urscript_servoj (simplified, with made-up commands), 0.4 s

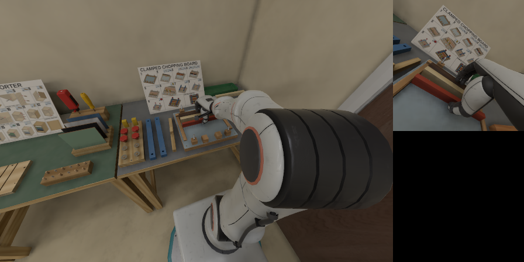R joints 20 -7 132 85 19 -106, 601 -106 67, 33 -1 -94, 94 0 33, 71, tips 21 20 177, 33 112 178, 9 112 178, -14 57 93, -31 56 84. Torso joints 369. Base. Head -19 47. Camera 16 130 595, 65 -22 -73, -33 -94 0
servoj([0.3576, -0.1234, 2.3095, 1.4807, 0.3286, -1.8549])
rq_move(123)
set_thumb([0.021, 0.020, 0.177])
set_index([0.033, 0.112, 0.178])
set_middle([0.009, 0.112, 0.178])
set_ring([-0.014, 0.057, 0.093])
set_little([-0.031, 0.056, 0.084])
set_torso([0.369])
set_base([0.000, 0.000, 0.0000])
set_head([-0.3341, 0.8170])

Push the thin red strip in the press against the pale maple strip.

servoj([0.3403, -0.0690, 2.2565, 1.5288, 0.3127, -1.8845])
rq_move(124)
set_little([-0.030, 0.056, 0.084])
set_base([0.000, 0.000, -0.0001])
